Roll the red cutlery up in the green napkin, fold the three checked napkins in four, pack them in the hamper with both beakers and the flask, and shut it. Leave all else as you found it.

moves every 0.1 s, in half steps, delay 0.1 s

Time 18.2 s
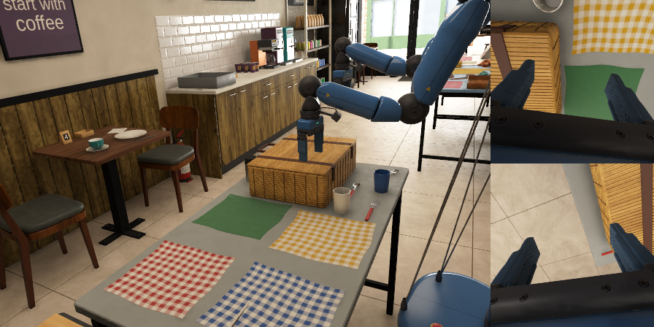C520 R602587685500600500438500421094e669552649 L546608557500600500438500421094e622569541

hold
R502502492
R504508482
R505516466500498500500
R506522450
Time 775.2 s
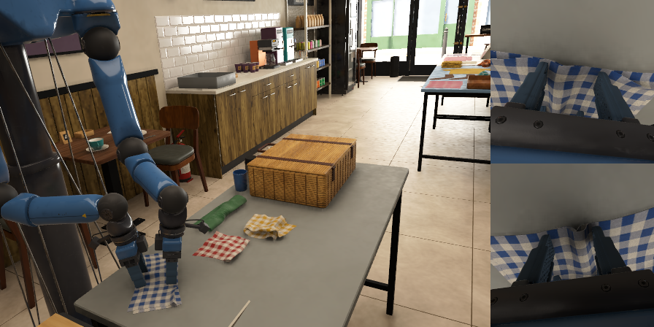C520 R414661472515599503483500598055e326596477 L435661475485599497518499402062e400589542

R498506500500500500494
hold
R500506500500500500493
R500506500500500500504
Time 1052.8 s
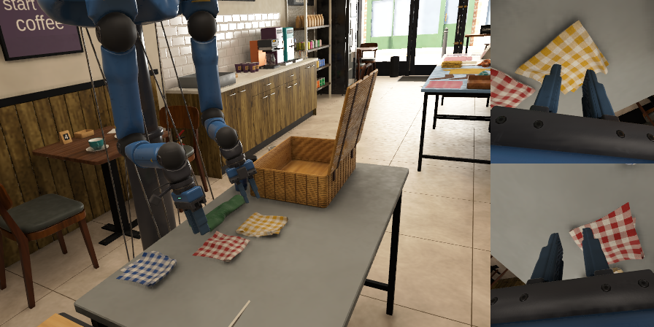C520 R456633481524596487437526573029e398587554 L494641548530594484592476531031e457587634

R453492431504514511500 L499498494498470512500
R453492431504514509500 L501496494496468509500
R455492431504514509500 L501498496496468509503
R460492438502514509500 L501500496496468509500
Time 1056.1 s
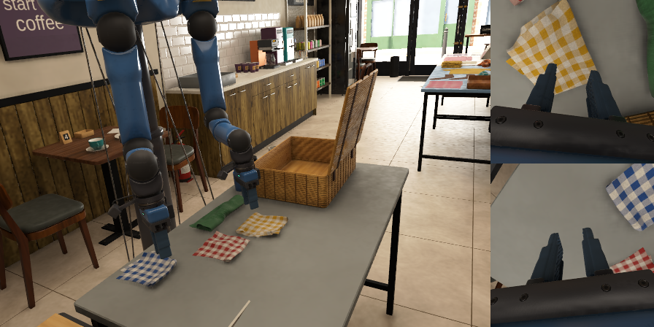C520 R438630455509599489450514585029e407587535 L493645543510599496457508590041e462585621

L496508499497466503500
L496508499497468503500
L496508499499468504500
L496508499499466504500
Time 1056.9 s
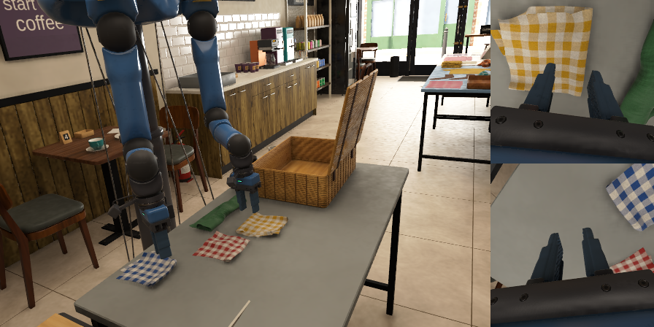C520 R438630455509599489450514585029e407587535 L490649542507600497416507554044e462585620

hold
L498500500500498500500
hold
hold
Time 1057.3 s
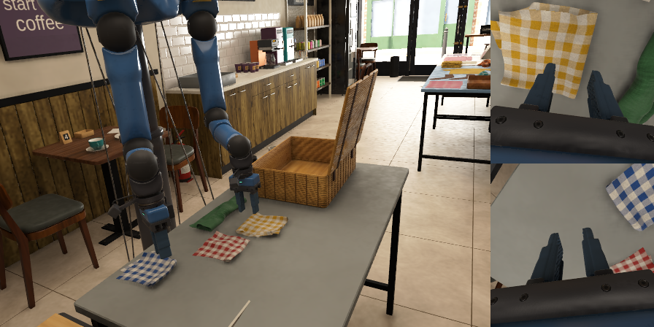C520 R438630455509599489450514585029e407587535 L490649542506600497413507548044e462585620

L500510500
L500522500
L500528502
L500530502
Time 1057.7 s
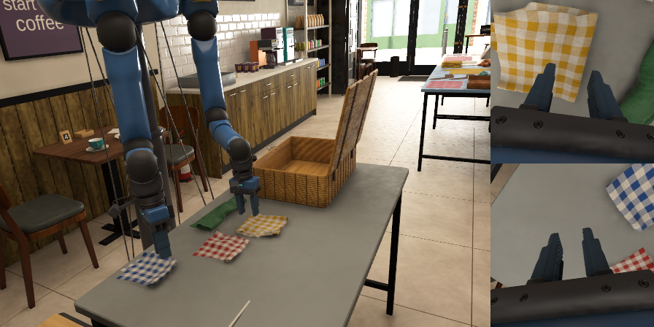C520 R438630455509599489450514585029e407587535 L490653542506600497413507549044e462585620

L500528502
L498524500
L498518500
L500516500
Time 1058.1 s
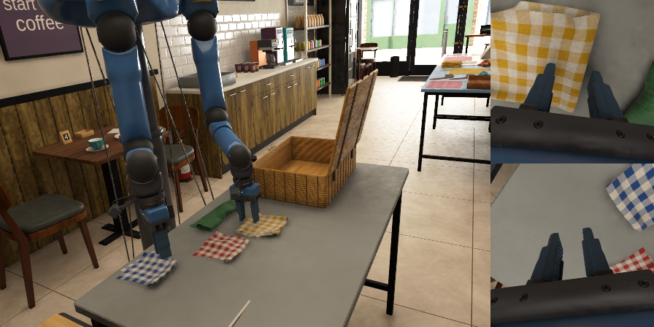C520 R438630455509599489450514585029e407587535 L490659543506600497413507549044e462585619

L500514500
L500510500
L500506500
hold
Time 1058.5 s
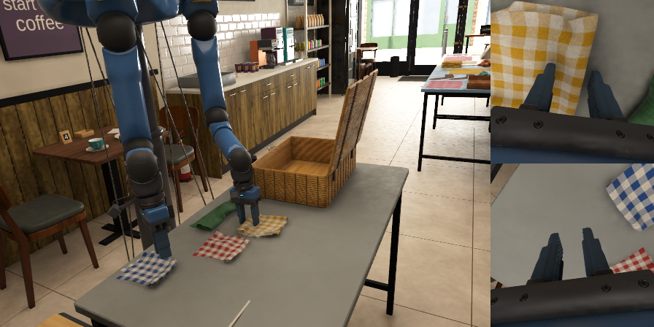C520 R438630455509599489450514585029e407587535 L490661542506600497413507549044e462585619

hold
L500502502500500500494
hold
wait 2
L502500500
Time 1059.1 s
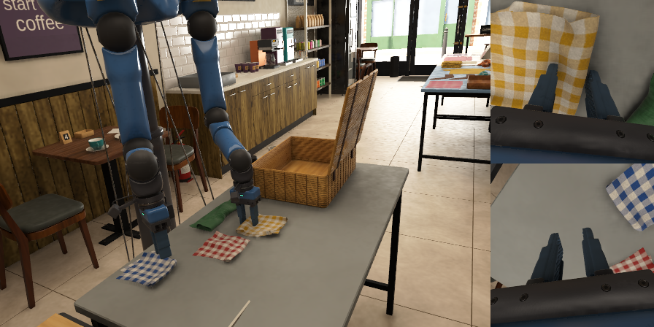C520 R438630455509599489450514585029e407587535 L490661543506600497413507549038e462585619

hold
L502500500500500500493
hold
hold
hold
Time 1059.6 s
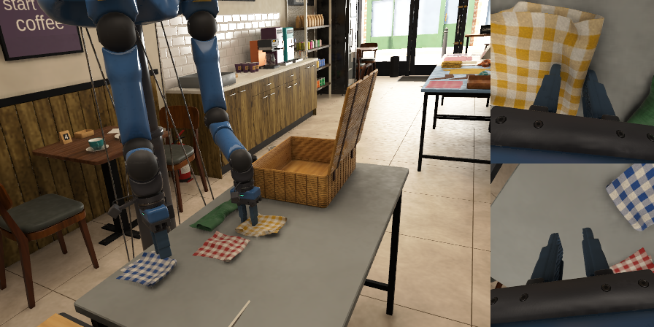C520 R438630455509599489450514585029e407587535 L490661543506600497413507549031e462585619

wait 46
L500500500500500500493
hold
hold
hold
L500500500500500500497
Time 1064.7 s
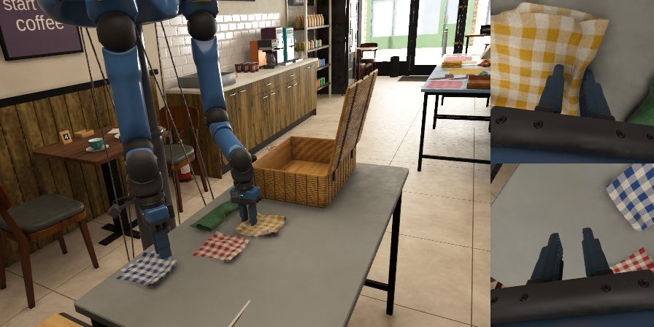C520 R438630455509599489450514585029e407587535 L490661543506600497413507549024e462585619

L500500500500500500490
hold
L500502500500500500509
hold
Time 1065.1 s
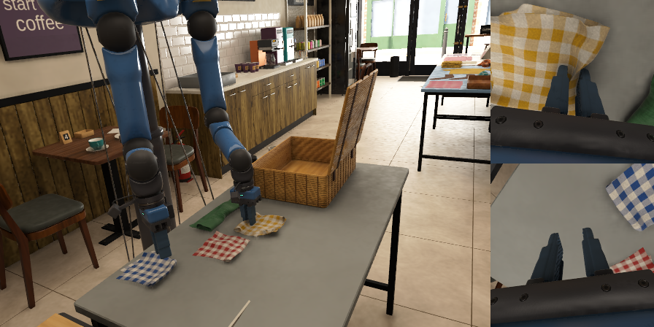C520 R438630455509599489450514585029e407587535 L490661542506600497413507549015e462585619

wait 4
L500500500500500500490
L500500500500500500490
L500500500500500500490
hold
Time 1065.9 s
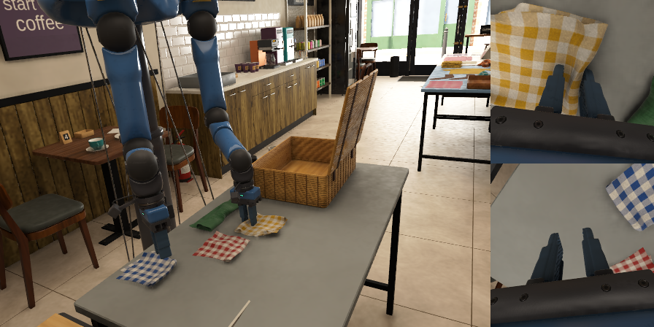C520 R438630455509599489450514585029e407587535 L490661542506600497413507549024e462585619

L500500500500500500490
hold
hold
hold
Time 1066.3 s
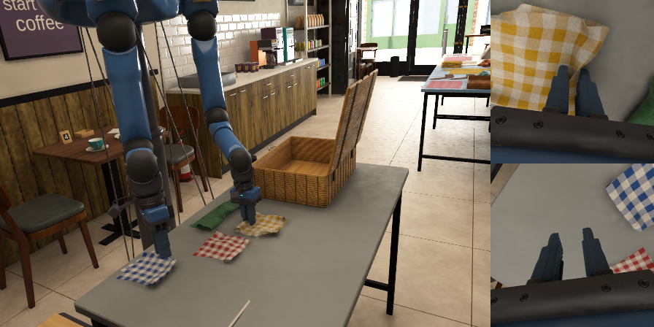C520 R438630455509599489450514585029e407587535 L490661542506600497413507549014e462585618

hold
hold
L500502502500500500494
L500502502500500500494
hold
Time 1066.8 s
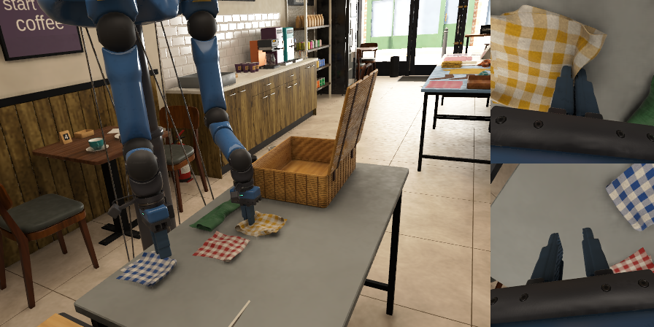C520 R438630455509599489450514585029e407587535 L490661542506600497413507549006e462585619

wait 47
L500500500
L502492500502500502500
L504482499
L507474497502500502500
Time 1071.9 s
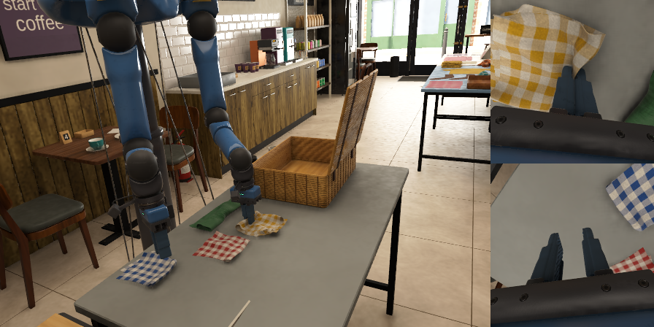C520 R438630455509599489450514585029e407587535 L490659542506600497413506549004e463585619

L507470497501500504495
L507470497
L511466496502502502500
L515464495
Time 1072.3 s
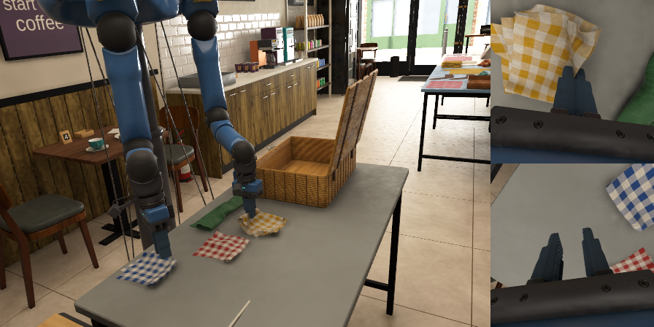C520 R438630455509599489450514585029e407587535 L492653542504600498413504549003e463585618

L518462494502504502500
L518460494502504502500
L520460492502504502500
L522460494502506502500
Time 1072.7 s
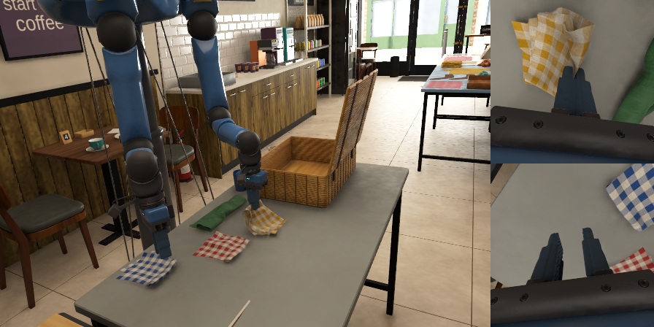C520 R438630455509599489450514585029e407587535 L496645540502600499414502551002e465584616

L522460494502508502500
L523462497502512500500
L525464497502518500500
L527468498500524500500
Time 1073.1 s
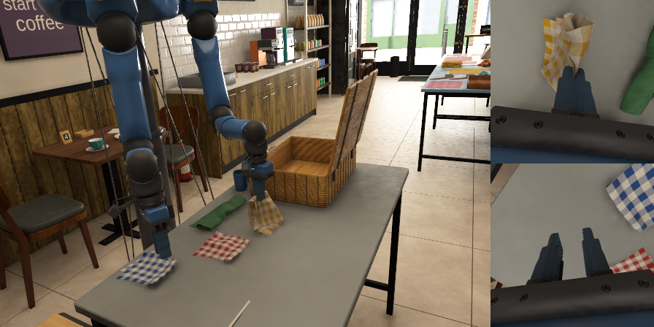C520 R438630455509599489450514585029e407587535 L501636539501600500419501558002e468582613

L529472500500530500500
L528474502500532500500
L526478501500530500500
L520484502502522500500
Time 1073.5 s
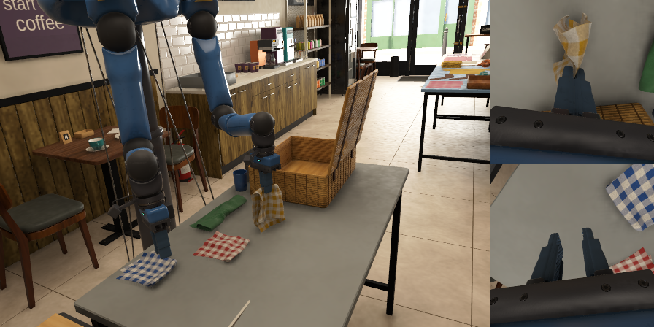C520 R438630455509599489450514585029e407587535 L507630539500600499434501575002e471581610

L512488502502516500500
L506494501
L502498500
hold
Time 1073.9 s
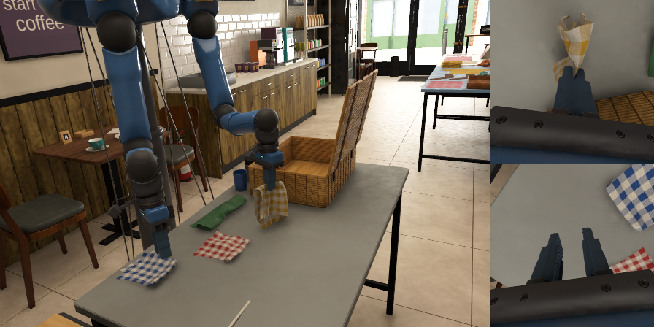C520 R438630455509599489450514585029e407587535 L510628540500600500441500581002e472580609

hold
hold
hold
hold
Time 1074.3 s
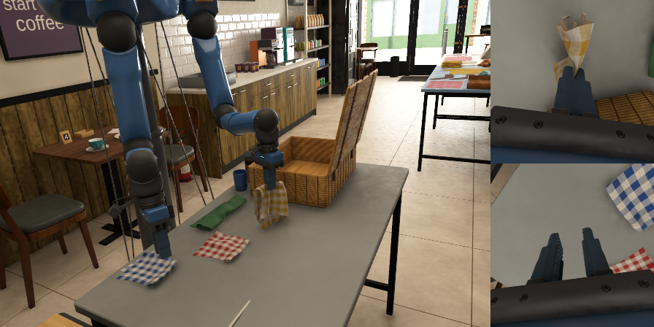C520 R438630455509599489450514585029e407587535 L510628540500600500441500581002e472580609

hold
hold
hold
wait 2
L505498503498508500500
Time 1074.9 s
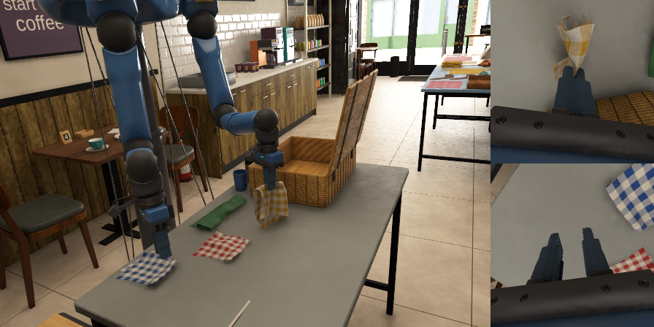C520 R438630455509599489450514585029e407587535 L510628540500600500441500581002e472580609

L509494506498518498500
L514492511498524498500
L517490514498530498500
L519490514498532498500
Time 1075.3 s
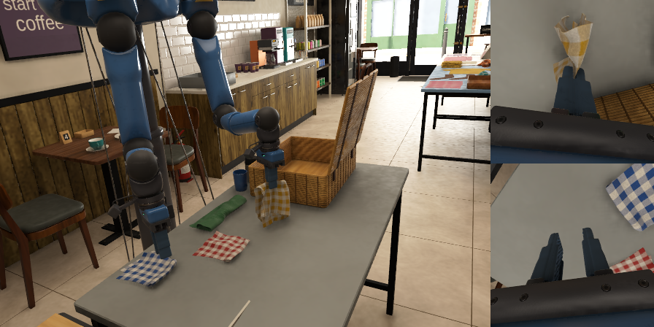C520 R438630455509599489450514585029e407587535 L512627541501600499451501587002e472581610

L521490515498532498500
L519490514497532497500
L519490514497534497500
L519490514498534498500
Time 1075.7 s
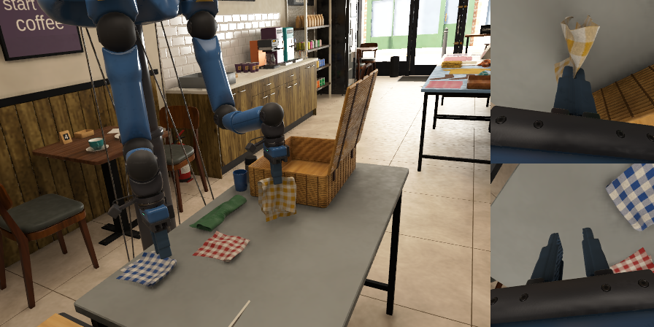C520 R438630455509599489450514585029e407587535 L516625544502600497474504596002e473581612

L519490514498532498500
L521490517497532497500
L523490519497534497500
L524490521497534497500
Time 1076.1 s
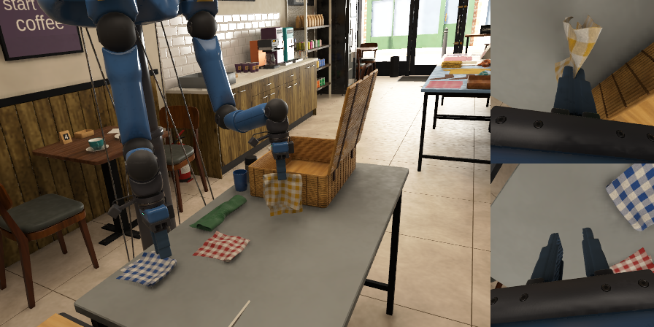C520 R438630455509599489450514585029e407587535 L521623547503600494499506600002e474582615

L526490524497532497500
L527490528495532497500
L528492532495532497500
L530492533494528499500
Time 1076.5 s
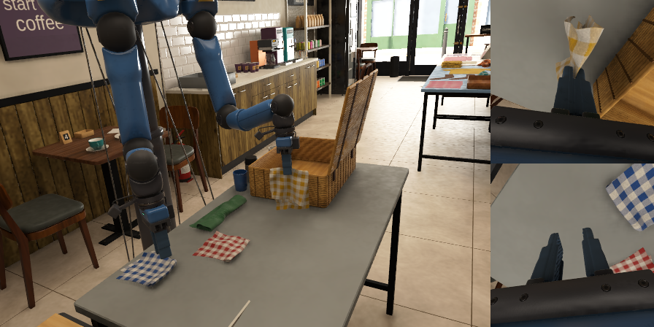C520 R438630455509599489450514585029e407587535 L526621553503599489525510596002e475583618

L527494534494524499500
L526496534494520499500
L524496534494516501500
L524496534493512503500
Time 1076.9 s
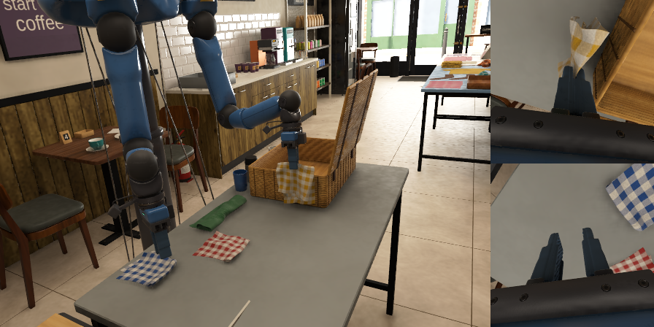C520 R438630455509599489450514585029e407587535 L533619560501599484543514589002e476583622

L522498533493510503500
L520500533493506505500
L518502532493502505500
L518504532493502505500
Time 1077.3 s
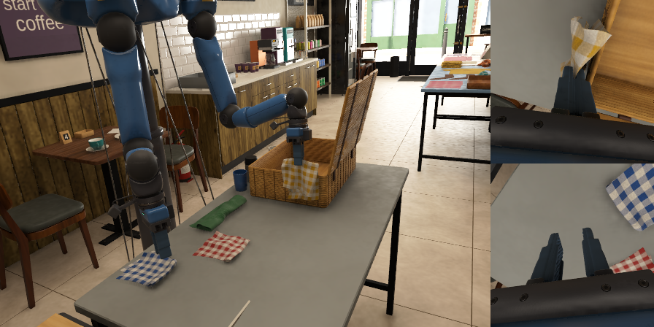C520 R438630455509599489450514585029e407587535 L538619567497598479549520585002e477584625

L518504532493502505500
L518504532492500507500
L516506530492500507500
L516510530492500507500
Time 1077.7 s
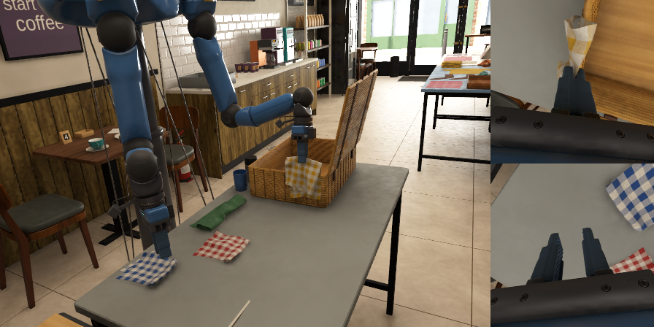C520 R438630455509599489450514585029e407587535 L541620575493596473548527583002e478584628

L515514528492500507500
L513516525492500507500
L513520523494500507500
L512522523494502507500
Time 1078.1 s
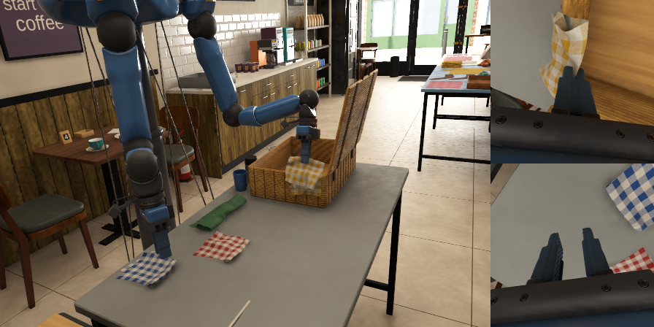C520 R438630455509599489450514585029e407587535 L545623581488594467547534581002e480584630

L512522521494502507500
L512522519494500507500
L510524519494500507500
L508524518494500507500
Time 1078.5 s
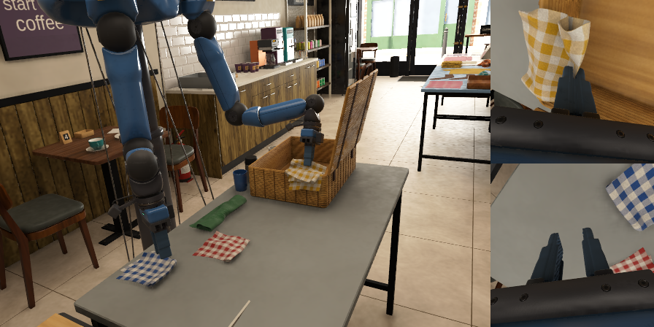C520 R438630455509599489450514585029e407587535 L548628585482591463545541579002e483583632

L508524518495500505500
L508524518495500505500
L509524516495500505500
L509524514495500503500
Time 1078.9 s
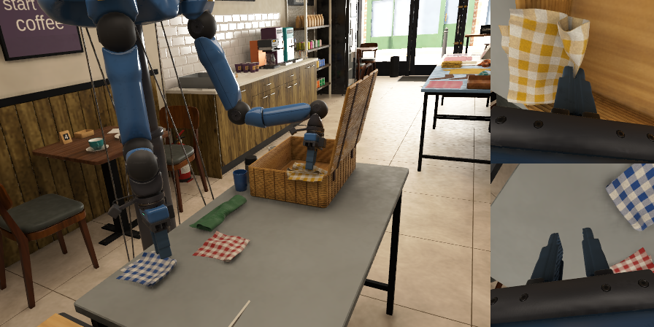C520 R438630455509599489450514585029e407587535 L549634589478589460543546577002e485582633

L507526514496500501500
L505526513496500501500
L505524513498500502500
L507524514497500503500
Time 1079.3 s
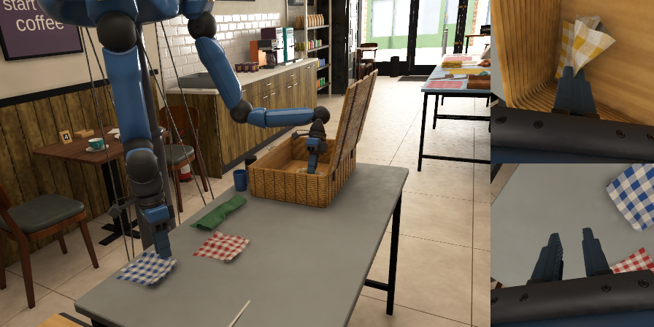C520 R438630455509599489450514585029e407587535 L551640593476587456542550576002e488581634

L508524512495500503500
L506522509
L504518511498500500500
L503510507
